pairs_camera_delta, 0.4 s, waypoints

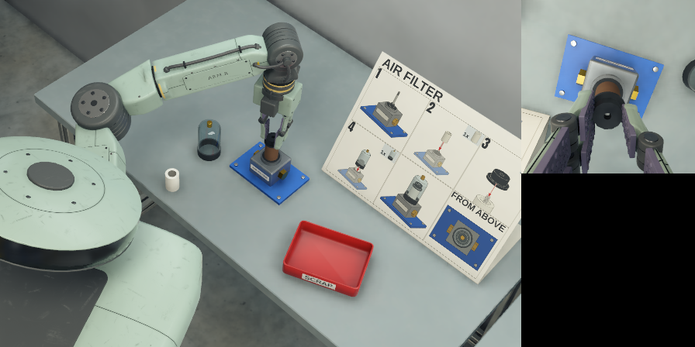R 26 -84 1819, -6 63 78, -90 -37 23, 24. Base. Camera 2341, 6 -63 -78

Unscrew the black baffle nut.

position x=-1 y=+1 z=-1 rotation rx=+2.1 ry=-22.3 rz=-27.6 grip=-9 | base forward=+0 left=+0 turn_left=+0.0
